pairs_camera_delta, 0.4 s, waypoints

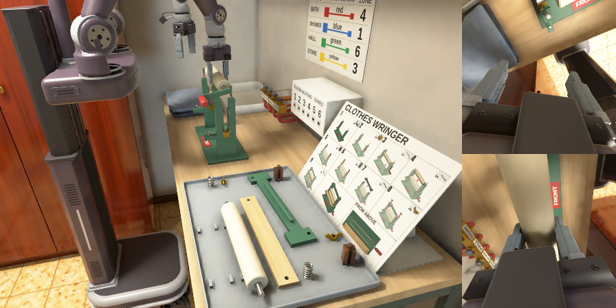R -48 -280 1179, 3 88 47, -97 14 -19, 48. L -188 -430 1331, 4 88 47, -37 45 -81, 94. Base. Camera 592, -3 -88 -47

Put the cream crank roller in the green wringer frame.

R: position x=-2 y=+91 z=+49 rotation rx=+1.4 ry=+0.3 rz=-0.5 grip=-10 | L: position x=-1 y=+0 z=+0 rotation rx=+0.0 ry=+0.0 rz=-0.1 | base forward=+0 left=+0 turn_left=+0.0
